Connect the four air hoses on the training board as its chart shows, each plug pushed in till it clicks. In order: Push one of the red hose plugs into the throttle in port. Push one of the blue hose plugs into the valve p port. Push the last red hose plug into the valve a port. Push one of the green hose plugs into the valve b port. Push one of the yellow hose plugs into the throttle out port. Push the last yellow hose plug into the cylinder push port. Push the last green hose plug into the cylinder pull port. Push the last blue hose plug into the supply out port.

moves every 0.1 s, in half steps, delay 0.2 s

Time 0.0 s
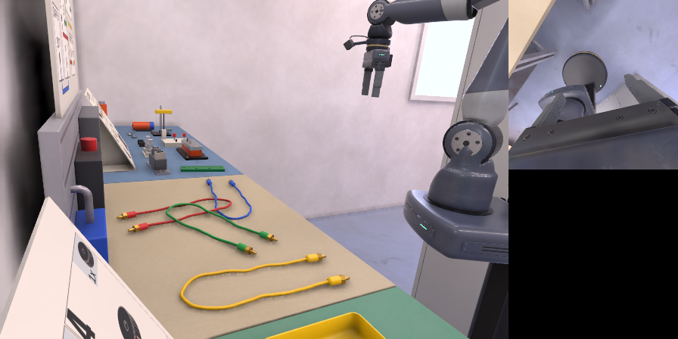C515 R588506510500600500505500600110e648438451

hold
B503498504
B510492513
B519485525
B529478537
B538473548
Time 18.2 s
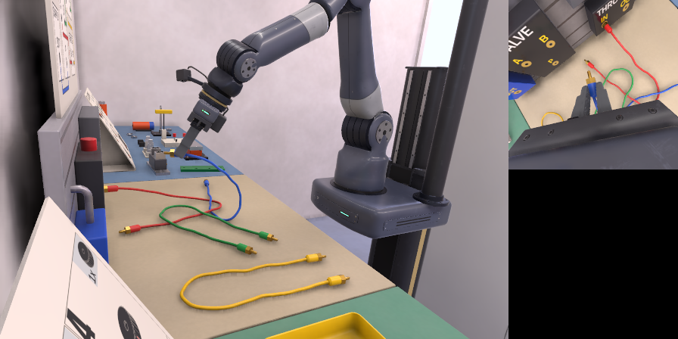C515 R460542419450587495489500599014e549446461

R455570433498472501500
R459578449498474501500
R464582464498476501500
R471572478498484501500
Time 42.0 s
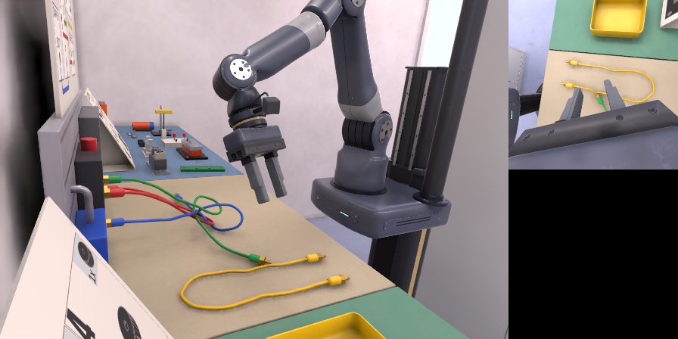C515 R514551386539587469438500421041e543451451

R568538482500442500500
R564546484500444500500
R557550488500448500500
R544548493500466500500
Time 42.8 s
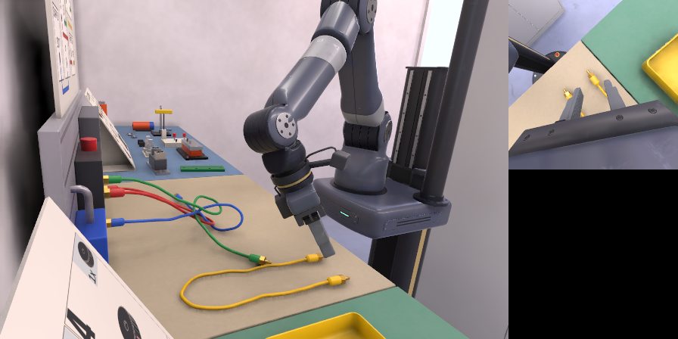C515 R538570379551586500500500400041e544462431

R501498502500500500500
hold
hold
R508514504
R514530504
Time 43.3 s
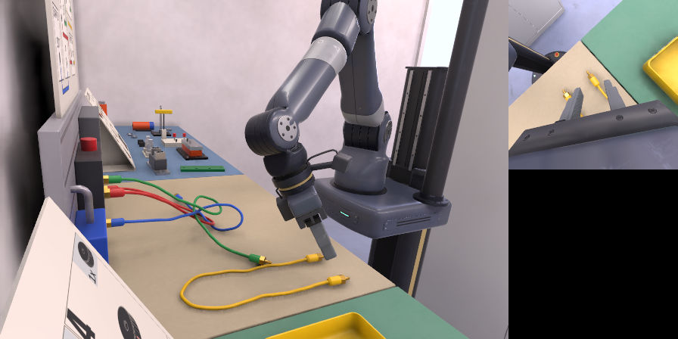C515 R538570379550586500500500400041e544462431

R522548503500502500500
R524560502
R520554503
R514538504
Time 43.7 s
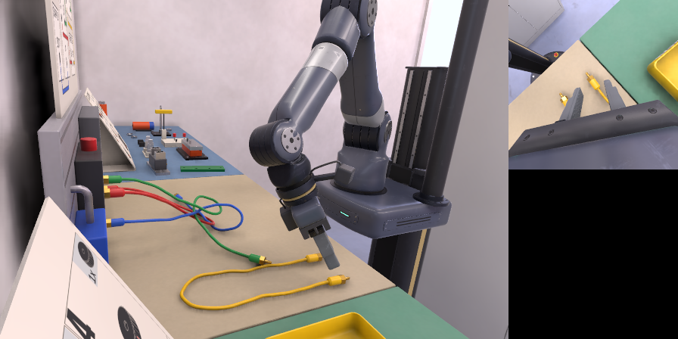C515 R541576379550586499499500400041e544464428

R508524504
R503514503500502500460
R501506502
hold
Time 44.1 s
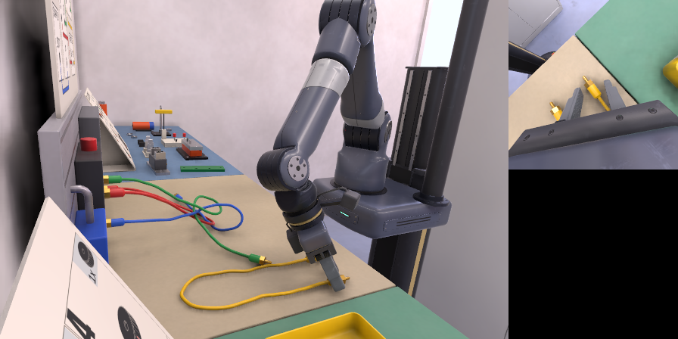C515 R544586380551586499499500400041e543469424

hold
hold
hold
R499498504
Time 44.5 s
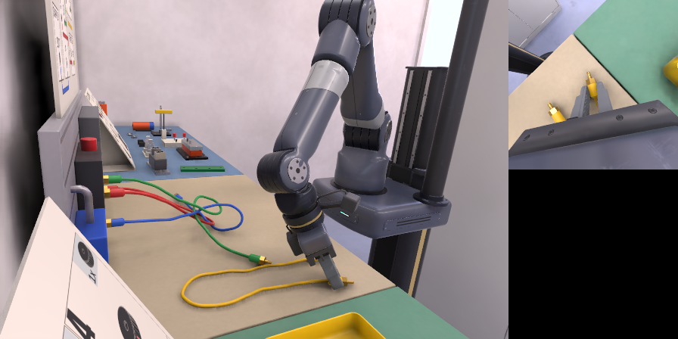C515 R544586379550586499498500400015e543469424

R495478504
R487454505499506503500
R474426509498520501500
R465406516500536500500
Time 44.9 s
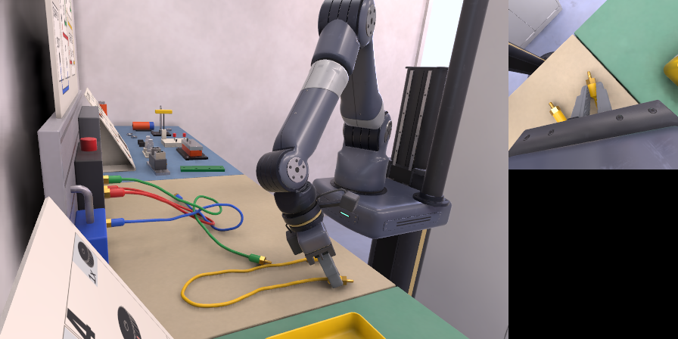C515 R544585380551586499498500400014e543468425

R455402522500544500500
R449404529500546500500
R444412534502544499500
R440418540500544500500
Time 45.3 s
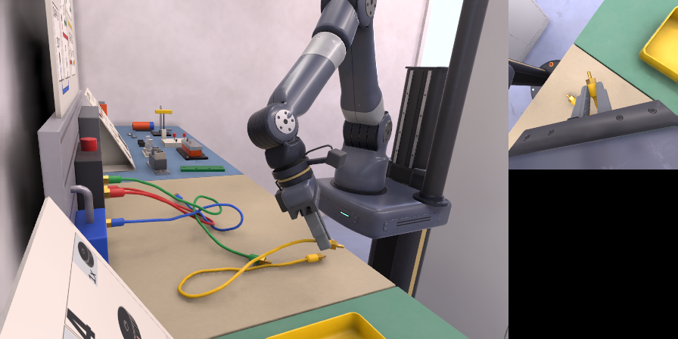C515 R536566382548587487474499403014e546457438

R434424547500544500500
R429430552500544500500
R424438556500546500500
R421442559500546500500
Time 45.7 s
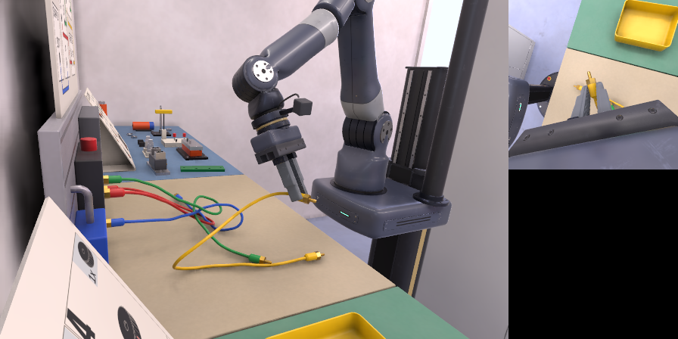C515 R523548391541587471444499417014e549448454

R419450560500546500500
R414456564500546500500
R413464567500546500500
R413470567502546499500
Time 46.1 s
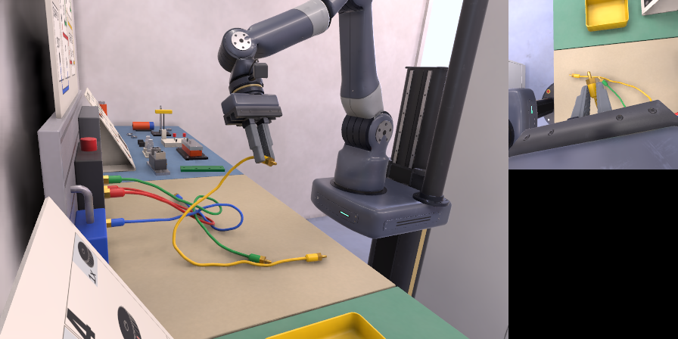C515 R505535403529586459419500442014e552444465

R410476570503548501500
R409484568501546502500
R408490570501548502500
R406496571500548500500
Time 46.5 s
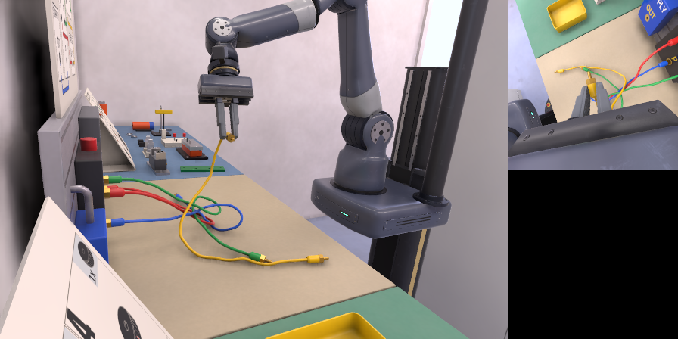C515 R486529417514586451404500473014e551443471

R408504569500546500500
R404510570501548502500
R407518567503548501500
R410526563503548501500
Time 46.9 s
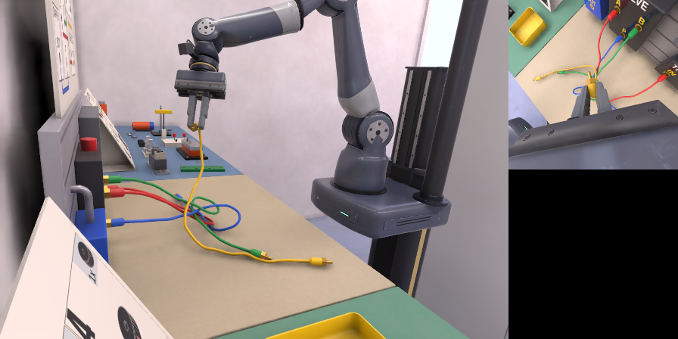C515 R465528433496586449400501509014e544445476

R407536562501548502500
R410544557501548502500
R414554551501548502500
R417564546501548502500
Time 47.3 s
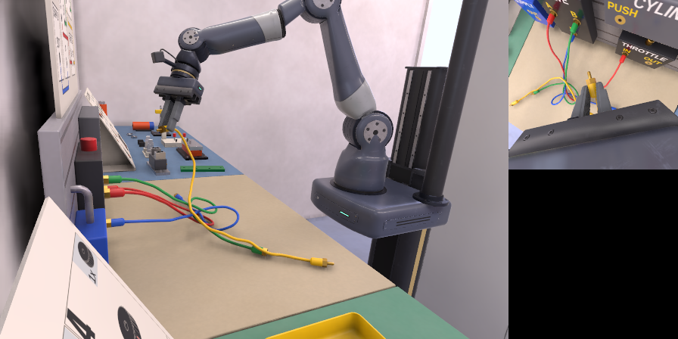C515 R445533447478586455410500544014e535450479

R424574537501548502500
R429584527501546502500
R438592516501546502500
R451590505500542500500
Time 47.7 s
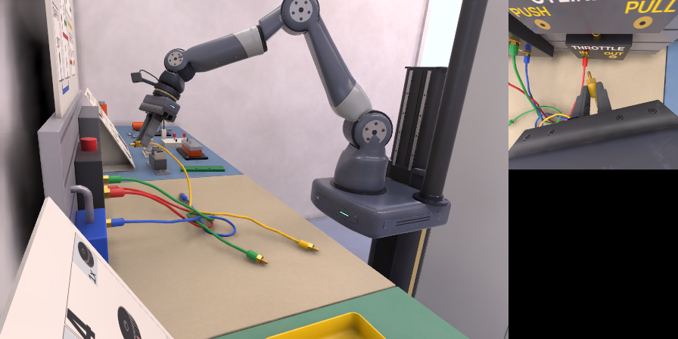C515 R426547457464587465431500573014e523458480

R465576497500528500500
R479558495501512502500
R492530494
hold
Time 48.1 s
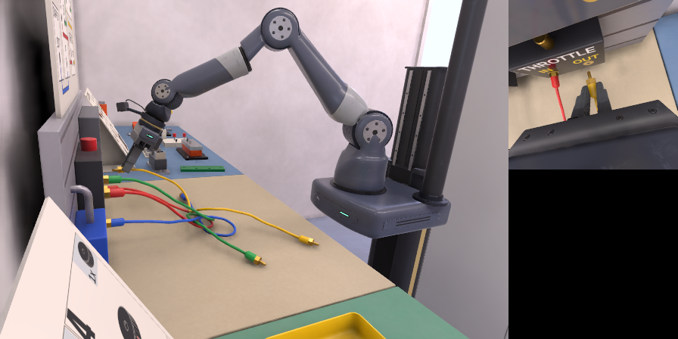C515 R415566459456587477455501590014e511469478

R502498499500500500500
R502500499
hold
hold
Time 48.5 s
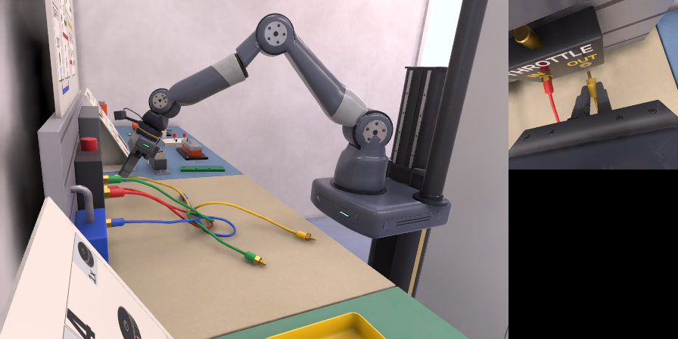C515 R413570459455586478457500590014e510472477

hold
hold
hold
hold
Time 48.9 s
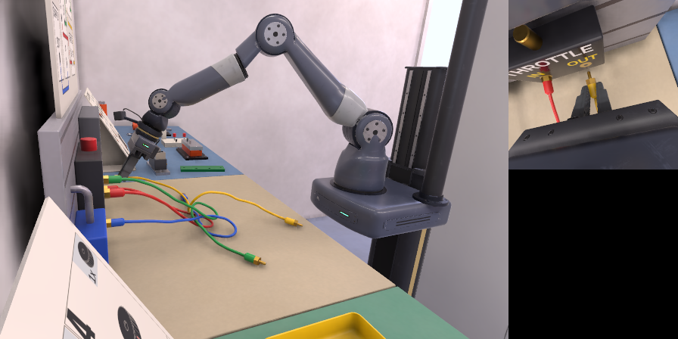C515 R413570458455586478457500590014e509472477

hold
hold
hold
hold
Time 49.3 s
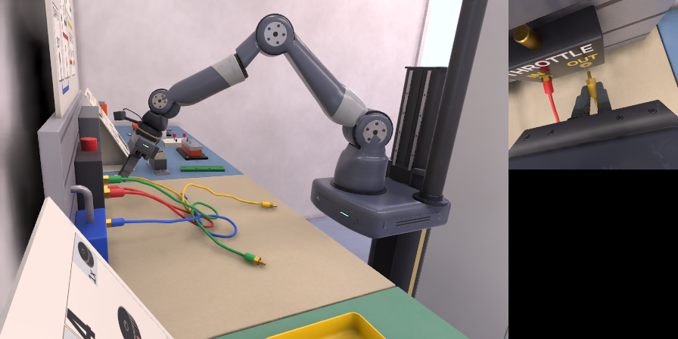C515 R413570458455586478457500590014e509472477

hold
hold
hold
hold
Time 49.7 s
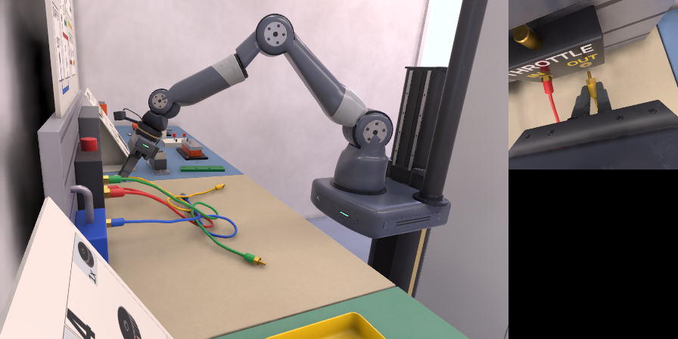C515 R413570458455586478457500590014e509472477

hold
hold
hold
R497498497
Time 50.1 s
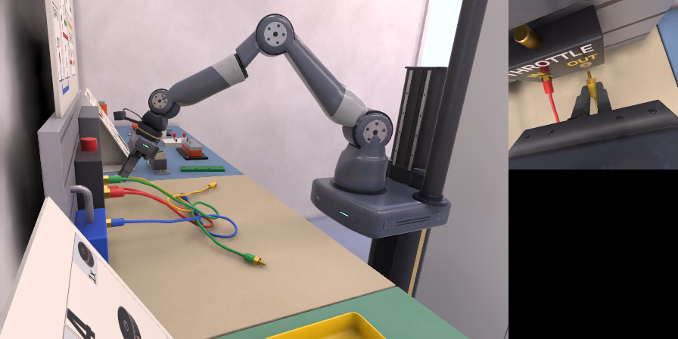C515 R413570458455586478457500590014e509472477

R489498493
R484498491
R485498493
R483498493499500503500
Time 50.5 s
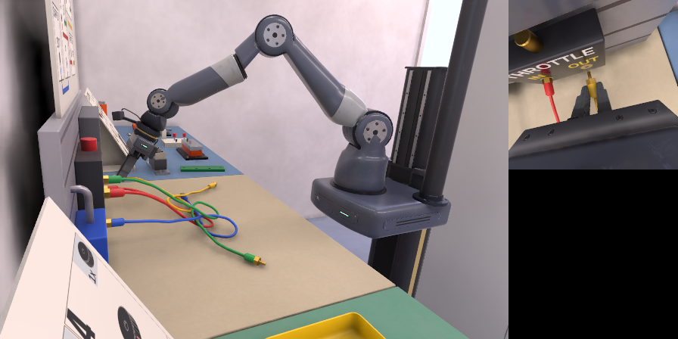C515 R412570458455587478457500590014e509473476

R483498493
R480498490
R478498491499500504500
R475498490
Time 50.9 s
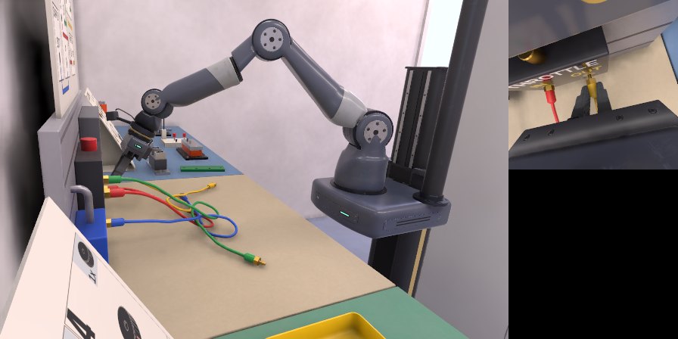C515 R409570456455586478456501590014e507476476

R475498490
R485498495499502504500
R493498498499502504500
R498498501499500503500
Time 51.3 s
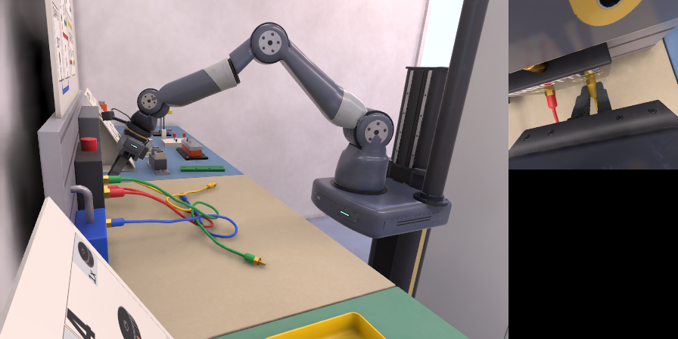C515 R407570455455587478456501590014e506478475

R503496503
R503496503500500500500
hold
hold
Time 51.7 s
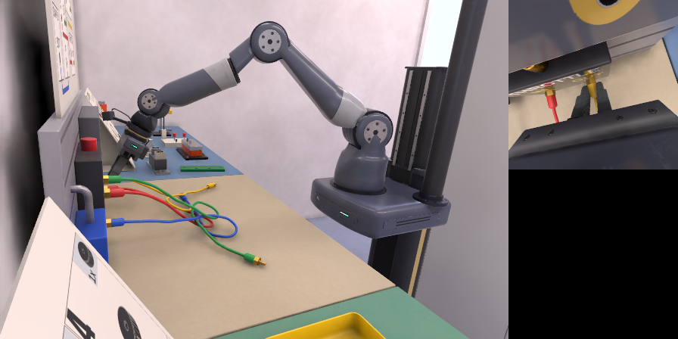C515 R407570455455586478457501590014e506477475

hold
hold
R503498501501500502518
R503496503500500500500
R513480508500504500500
